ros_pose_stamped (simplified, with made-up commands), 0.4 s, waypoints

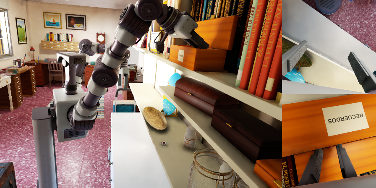R 388 -633 512, 86 -12 -50, 14 99 0, 31. L 420 120 188, 0 0 -100, 0 100 0, 104. Camera -92 -1107 532, 46 84 -29, 88 -46 6
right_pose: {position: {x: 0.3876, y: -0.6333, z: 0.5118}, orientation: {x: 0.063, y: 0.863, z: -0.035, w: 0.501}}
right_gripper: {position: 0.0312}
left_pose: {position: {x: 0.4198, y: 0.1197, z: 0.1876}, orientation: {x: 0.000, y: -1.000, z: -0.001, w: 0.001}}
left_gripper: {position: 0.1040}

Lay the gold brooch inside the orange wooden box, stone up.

right_pose: {position: {x: 0.3942, y: -0.6359, z: 0.4869}, orientation: {x: 0.120, y: 0.895, z: -0.057, w: 0.427}}
right_gripper: {position: 0.0233}
left_pose: {position: {x: 0.4196, y: 0.1190, z: 0.1879}, orientation: {x: 0.000, y: -1.000, z: -0.001, w: 0.002}}
